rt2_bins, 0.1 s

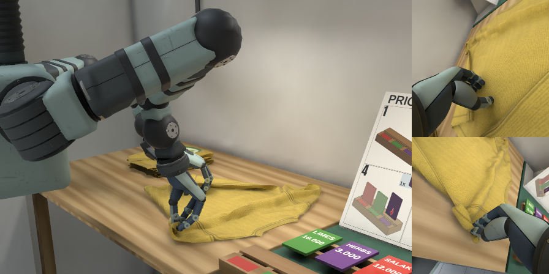R 334 -76 35, -37 5 -93, 92 -12 -37, 0, tips 13 32 105, 18 42 105, 4 40 106, -10 38 102. L 462 151 14, 2 -1 -100, -94 34 -3, 30, tips 13 -19 105, 18 -62 105, 3 -62 105, -10 -62 102. Base. Camera -22 -1080 465, 38 90 -23, 91 -40 -5

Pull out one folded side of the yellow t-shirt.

0 128 128 128 128 128 128 255 128 128 128 128 128 128 128 128 128 128 128 128 127 131 128 128 128 128 152 128 128 128 128 128 128 128 128 128 128 128 128 128 128 128
